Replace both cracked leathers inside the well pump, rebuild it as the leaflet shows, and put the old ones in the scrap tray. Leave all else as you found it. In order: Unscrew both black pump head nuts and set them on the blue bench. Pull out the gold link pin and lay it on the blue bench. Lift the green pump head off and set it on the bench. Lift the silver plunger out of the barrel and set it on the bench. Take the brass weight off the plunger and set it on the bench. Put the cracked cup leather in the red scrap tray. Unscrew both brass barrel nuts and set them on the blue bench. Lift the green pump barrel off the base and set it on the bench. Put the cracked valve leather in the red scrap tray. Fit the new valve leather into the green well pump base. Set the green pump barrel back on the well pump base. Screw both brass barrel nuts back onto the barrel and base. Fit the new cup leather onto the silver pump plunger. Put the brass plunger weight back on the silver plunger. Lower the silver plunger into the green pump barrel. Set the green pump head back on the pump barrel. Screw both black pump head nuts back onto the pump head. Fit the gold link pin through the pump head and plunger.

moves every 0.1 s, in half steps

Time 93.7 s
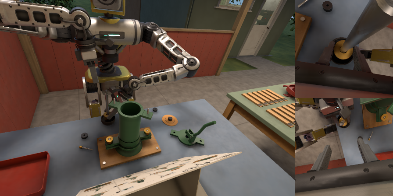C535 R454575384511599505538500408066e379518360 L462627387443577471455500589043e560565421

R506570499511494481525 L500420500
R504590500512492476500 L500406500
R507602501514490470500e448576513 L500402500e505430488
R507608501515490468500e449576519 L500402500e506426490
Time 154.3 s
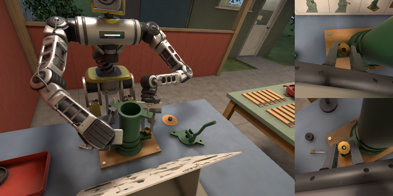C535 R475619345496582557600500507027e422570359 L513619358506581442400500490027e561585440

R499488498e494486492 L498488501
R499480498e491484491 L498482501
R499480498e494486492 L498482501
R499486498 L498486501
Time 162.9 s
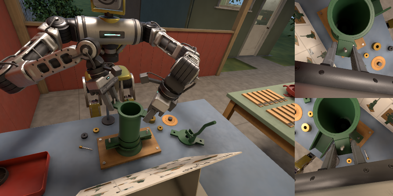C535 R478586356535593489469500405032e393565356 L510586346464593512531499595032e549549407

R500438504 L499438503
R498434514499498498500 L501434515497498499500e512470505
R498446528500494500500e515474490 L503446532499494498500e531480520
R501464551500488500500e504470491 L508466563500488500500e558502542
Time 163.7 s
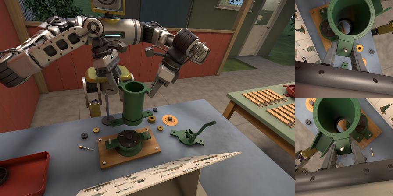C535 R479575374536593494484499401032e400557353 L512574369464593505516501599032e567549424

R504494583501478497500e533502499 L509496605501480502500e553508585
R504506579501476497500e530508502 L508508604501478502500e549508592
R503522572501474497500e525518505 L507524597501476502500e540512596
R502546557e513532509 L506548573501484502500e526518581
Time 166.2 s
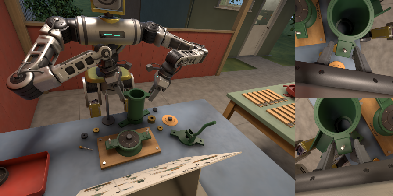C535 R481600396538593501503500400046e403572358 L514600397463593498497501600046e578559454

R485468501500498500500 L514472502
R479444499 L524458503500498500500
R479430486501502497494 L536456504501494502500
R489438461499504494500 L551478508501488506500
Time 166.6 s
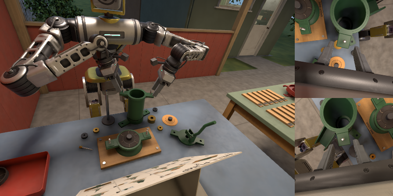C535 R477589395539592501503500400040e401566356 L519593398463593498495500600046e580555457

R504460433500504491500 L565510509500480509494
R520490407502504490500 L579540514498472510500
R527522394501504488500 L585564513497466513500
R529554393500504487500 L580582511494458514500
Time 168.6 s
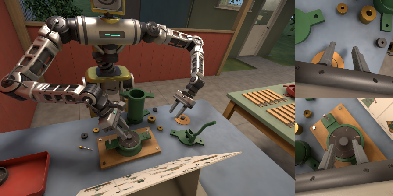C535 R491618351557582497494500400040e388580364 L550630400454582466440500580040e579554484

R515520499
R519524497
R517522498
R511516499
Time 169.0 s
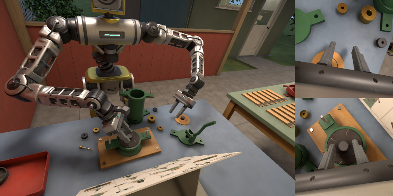C535 R495623351557582497494500400040e392582365 L550630400454582466440500580040e579554484

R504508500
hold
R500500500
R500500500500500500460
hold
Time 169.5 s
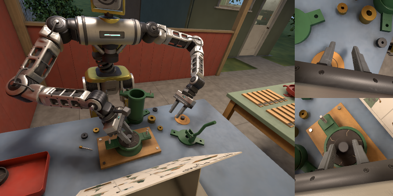C535 R495624351557582497494500400026e392582365 L550630400454582466440500580040e579554484

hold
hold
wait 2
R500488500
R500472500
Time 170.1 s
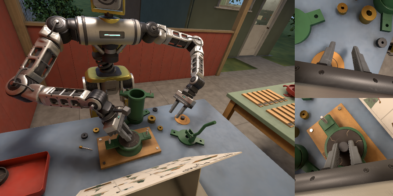C535 R495622351557582497494500400023e392582365 L550630400454582466440500580040e579554484

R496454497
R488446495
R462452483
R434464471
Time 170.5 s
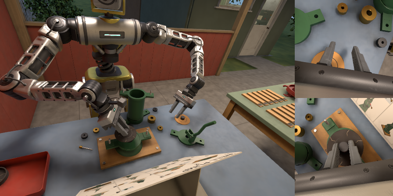C535 R489612349557582496494500400023e389578363 L550630400454582466440500580040e579554484

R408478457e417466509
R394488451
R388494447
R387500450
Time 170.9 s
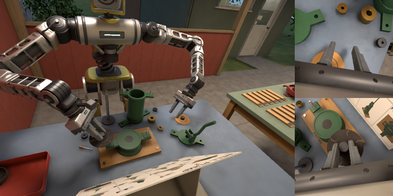C535 R467610338557582497494500400023e371571367 L550630400454582466440500580040e579554484

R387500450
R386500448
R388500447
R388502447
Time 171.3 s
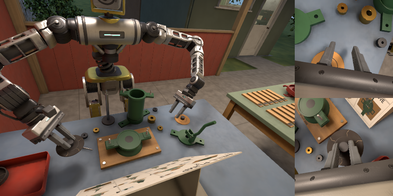C535 R442610327557582497494500400023e356564374 L550630400454582466440500580040e579554484

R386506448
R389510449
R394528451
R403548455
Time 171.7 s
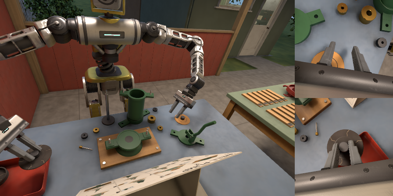C535 R419614316557582497494500400023e350560379 L550630400454582466440500580040e579554484

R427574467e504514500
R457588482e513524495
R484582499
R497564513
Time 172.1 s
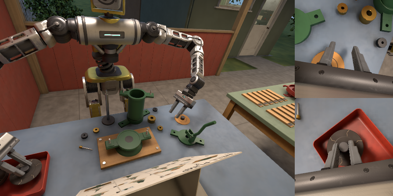C535 R411631314557582497494500400023e352565379 L550630400454582466440500580040e579554484

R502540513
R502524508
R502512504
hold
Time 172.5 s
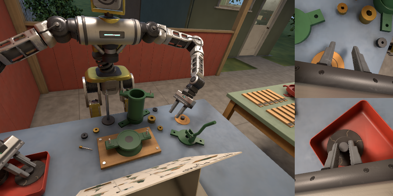C535 R411635315557582497494500400023e352567380 L550630400454582466440500580040e579554484

hold
L513498504
L530494510
L556490517
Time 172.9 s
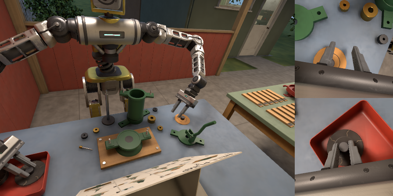C535 R411635315557582497494500400023e352567380 L554629402454582466440500580040e579553485

L574488521
L575490520
L559496515
L531508504
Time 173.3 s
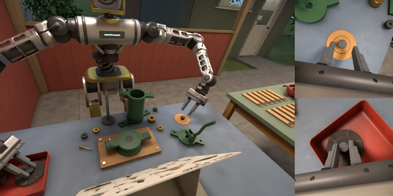C535 R411635315557582497494500400023e353567380 L568628405454582465440500580040e579550487

L507518496
L498514496
hold
L500500500
hold
L499502498
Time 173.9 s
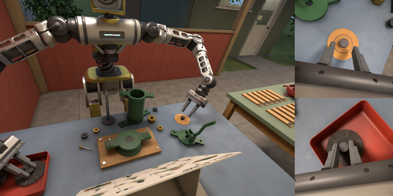C535 R411635315557582497494500400023e353567380 L568630405454582466440500580040e579552486

L496506497
L493512495
L487522491
L485526488
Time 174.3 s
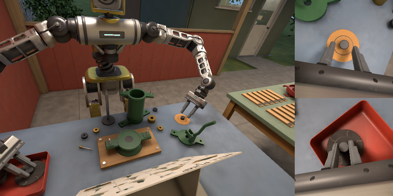C535 R411635315557582497494500400023e353567380 L567633404454582466440500580040e579553485

L487524491e502508486
L490518494
hold
hold
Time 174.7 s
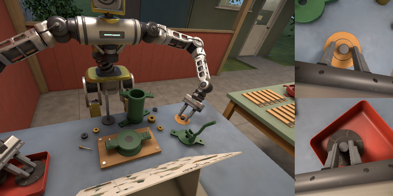C535 R411635315557582497494500400023e352567380 L565636402454582466440500580040e579555483

L500500500
L500500500500498500460
hold
hold
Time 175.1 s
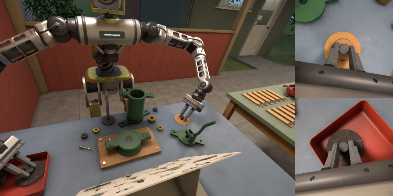C535 R411635315557582497494500400023e353567380 L565636402454582465440500580023e579555483

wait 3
R500502500500500500514 L499488498
R499500498 L498472496
R493490499 L487456484
R487476500 L472446467500498500500
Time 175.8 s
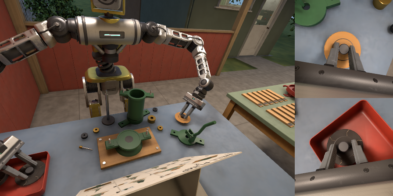C535 R411635315557582497494500400037e352567380 L564631401455582465440500580023e579553484

R487460502 L450440447
R498448510 L435440430500496500500
R520438530501498502500 L429440422500494500500
R542432552501496506513 L429438422498494501500
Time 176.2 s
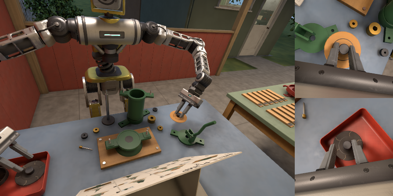C535 R411624318557582497495500400037e348561382 L551619387456582464437500578023e580555477

R557428568499496507500 L431438421498494501500
R562424574501498506500 L430440419501494502500
R564422577501498506500 L426440421501494502500e493508412
R564424577501496506500 L426442421498494501500
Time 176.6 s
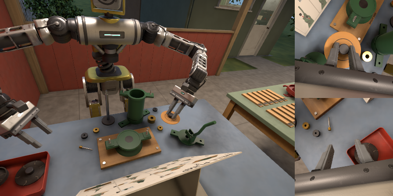C535 R424608333552585498497499400050e344553385 L536606370457582463434500575023e579559460

R565428579501496506500 L419454425497494499500
R567432583501498506500 L410470429500492500500
R570440585501498506500 L401496438500492500500
R574450588502496508500e541518452 L399522451500494500500
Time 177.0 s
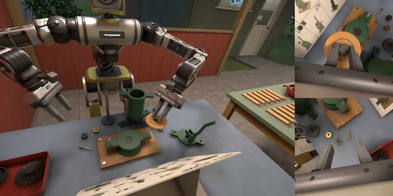C535 R438594351548588498499499400050e346554381 L517599355459582460430500572023e574561440

R576460592502496508500e558526441 L400550468498494501500
R578470595501496506500 L408570482498494501500
R580482596503498505500 L425576493
R581492598503498505500 L444572500500496500500
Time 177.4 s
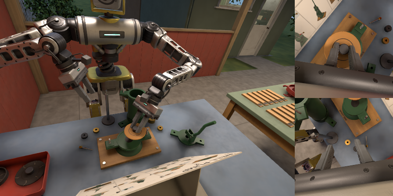C535 R454587371543590500501500400050e363560367 L497612350460582458428501569023e564569429

R581498598501498506500 L470556502
R579500594501498506500 L487538502
R571504583500498504500 L498518501
R559510567500498504500
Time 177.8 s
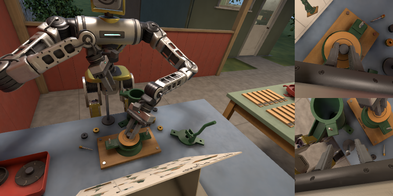C535 R471587390539592501503500400050e393565356 L493621350461582458427500568023e561574429

R539518541 L501500502
R523522518
R509516504
hold
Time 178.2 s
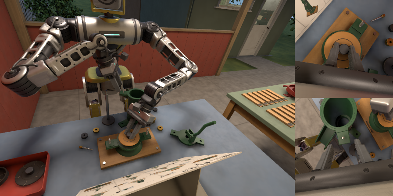C535 R477591396537593501503500400050e403568356 L493621350461582458427500568023e561574429

hold
hold
L500508500
L500514500
L500516500
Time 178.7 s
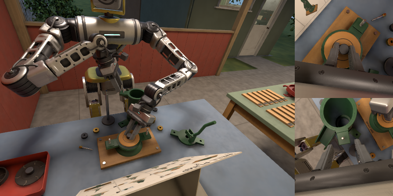C535 R477591396538593501503500400050e402568356 L493622350461582458427500568023e561574429

L500512500
hold
hold
hold
L500502500500500500514
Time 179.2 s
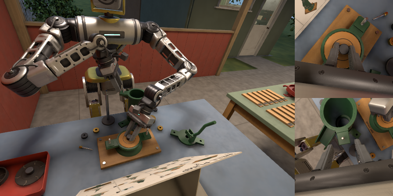C535 R477591396538593501503500400050e402568356 L493624350461582458427500568023e561575429

hold
hold
hold
L502494504
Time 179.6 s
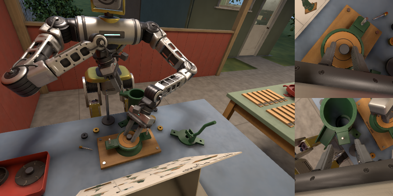C535 R477591396538593501503500400050e402568356 L493624350461582458427500568037e561575429

L507484510
R501500502 L517466511500502500500
L531448513502506499500e531462513
L547430521503516496500
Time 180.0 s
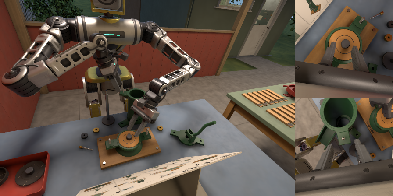C535 R477591396538593501503500400050e403568356 L498615353460582460429500571037e565571431

L562418534505530493500
L567414549508540489513
L568412559508546489500
L561420576508550489500
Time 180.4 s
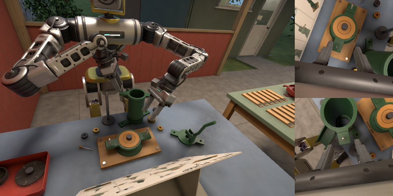C535 R477591396538593501503500400050e403568356 L512597364457587476453501588050e573559438

L553430594507552487500
L539446608506548486500
L522464614504544487500
L507484606503538489500
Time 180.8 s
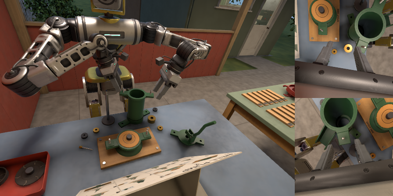C535 R477591396538593501503500400050e403568356 L519587387460591492485502599050e579552449

L499500586504530491500
L493514557504520495500
L489522528
L489520510
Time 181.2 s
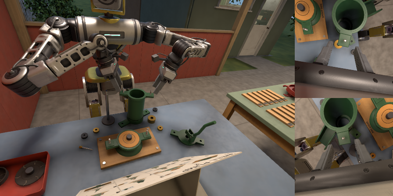C535 R477591396538593501503500400050e403568356 L518590397462593498496500600050e580551456

L495512503
L498504501
hold
hold
R504510498 L497510499500502500500
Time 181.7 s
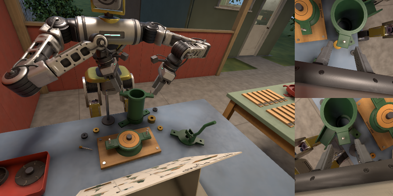C535 R477591396538593501503500400050e403568356 L517591397462593499496500600050e580552456

R510520497 L494520496
R515532499 L489532497
R516538501 L486538498e497508495
R513536500 L487536500
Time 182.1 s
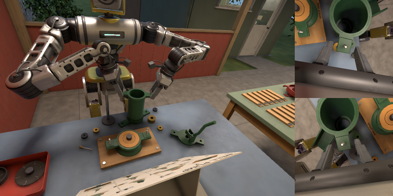C535 R480598396537593501503500400050e403571358 L515598397462593499497500600050e579554454

R511526499 L491526500
R507514501 L494514501
hold
hold
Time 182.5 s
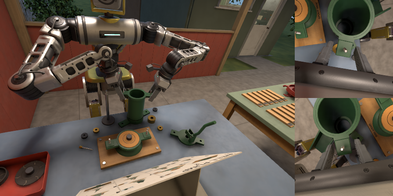C535 R481601396538593501503500400050e403573359 L514601397462593499497500600050e579555454

R500500500500500500460 L500500500500500500460
R500500500500500500460 L500500500500500500460
R500500500500500500460 L500500500500500500460
R500500500500500500490 L500500500500500500490
R500500500500500500490 L500500500500500500490
R500500500500500500490 L500500500500500500490
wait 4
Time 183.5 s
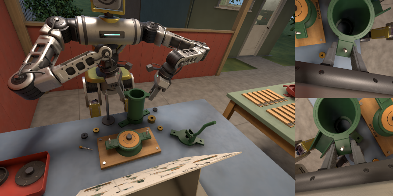C535 R481601396538593501503500400032e403573359 L514601397462593499497500600032e579555454

R500488500 L500488500
R500472500 L500472500
R500442500 L502442499
R499418498 L499418498
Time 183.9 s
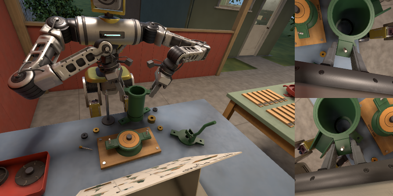C535 R481594396537593502503501400032e405571357 L514594397462593500497499600032e579554453

R495402491 L500402491
R496406479499502498500 L500406478497502499500
R494424462499508498500 L498424452497508499500
R492446445499514498500e470452486 L496446430497514499500
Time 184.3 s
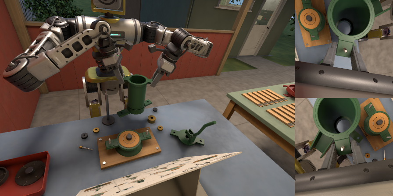C535 R481577390537593500499501400032e408561354 L513577390462593501501499600032e578548445

R491466433499518498500e453454488 L493466412497518499500
R490482429499520498500e453472495 L494482404497520499500
R492490428500520500500e459490499 L493492403498520501500
R493494425500520500500e464496500 L493494403498518501500
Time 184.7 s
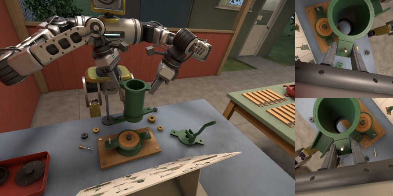C535 R480575374537593495484500401032e400555353 L512575369463593507516499599032e569546427

R491494426500518500500e467498501 L492496405498518501500
R492494428499518498500e474498502 L491494408497518499500
R493496438499518498500e479498502 L492496419497516499500
R495498451500516500500e489498501 L493500434497514499500
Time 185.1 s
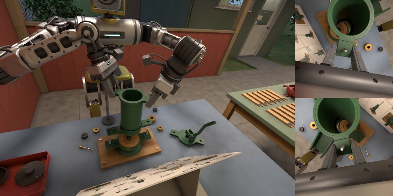C535 R479576360536593490472500404032e395555353 L510576351464593511529499596032e556544412

R497504468e489502501 L498506456497508499500
R497508481500504500500e492506502 L500510478
R497504495e494504501 L501504493499500498500
Re500500500 L502496499
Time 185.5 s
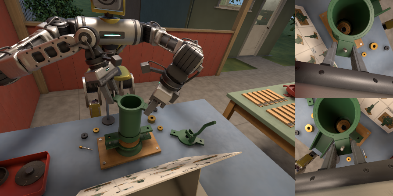C535 R478579356536593488469500405032e393556354 L509579346464593512531500595032e550543407

hold
hold
hold
R497494504 L502494504
R496496506 L500498504
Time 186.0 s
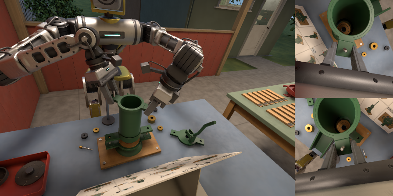C535 R479579356536593488469500405032e393556354 L510579346464593512531500595032e550543407

R496500506 L500502504
R496500505 L499502503
R497500504 L501502502
R497500504 L501502502
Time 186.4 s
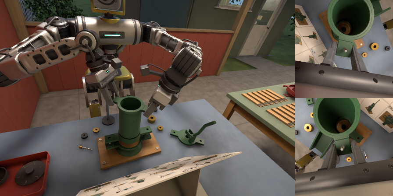C535 R478581356536593488469500405032e393557354 L509581346464593512531500595032e550545407

R497502504 L501504502
R497502504 L501504502
R497502504 L501504502
R497502504 L501502502
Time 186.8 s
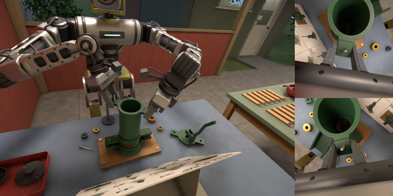C535 R478584356536593488469500405032e392559354 L509584346464593512531500595032e551546408

R497502504 L501502502
R497500504 L501502502
R497500504 L501502502
R497502504 L501502502
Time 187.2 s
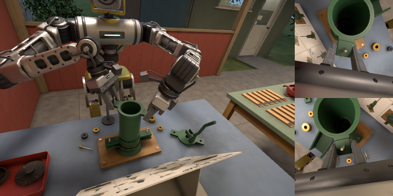C535 R478586356535593488469500405032e392560355 L509586346464593512531500595032e551547408

R496500502 L501502502
R496496502
hold
hold
R496492502500500500500
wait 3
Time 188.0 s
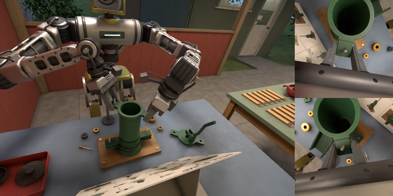C535 R478587356536593488469500405032e391561355 L509587347464593512531500595032e551548408

R499498503500500500514 L498502501499500498514
hold
hold
hold
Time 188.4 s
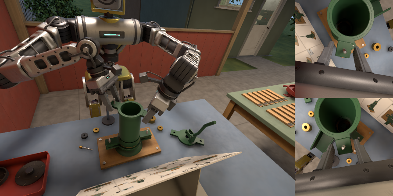C535 R478587357536593488469500405046e391560355 L509587347465593511531500595046e551548408

R498502501 L503500501
R495490503 L504488500
R488476504 L510474497
R479462506 L519458497
